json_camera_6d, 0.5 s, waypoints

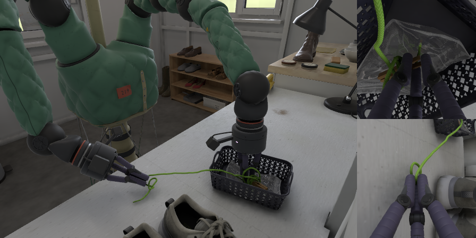R -91 154 566, 86 45 24, 50 -80 -33, 4. L 184 153 599, 7 92 39, -54 -29 79, 14. Camera 440, -2 -88 -47
{"right": {"position": [-0.091, 0.154, 0.566], "rotation": [-0.046, -0.408, 0.912, 0.505, -0.797, -0.331], "gripper": 0.004}, "left": {"position": [0.184, 0.153, 0.599], "rotation": [-0.841, 0.267, -0.471, -0.537, -0.292, 0.792], "gripper": 0.014}}

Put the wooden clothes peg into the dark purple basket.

{"right": {"position": [-0.092, 0.162, 0.571], "rotation": [-0.045, -0.405, 0.913, 0.508, -0.796, -0.329], "gripper": 0.000}, "left": {"position": [0.184, 0.153, 0.599], "rotation": [-0.840, 0.267, -0.472, -0.537, -0.292, 0.792], "gripper": 0.000}}
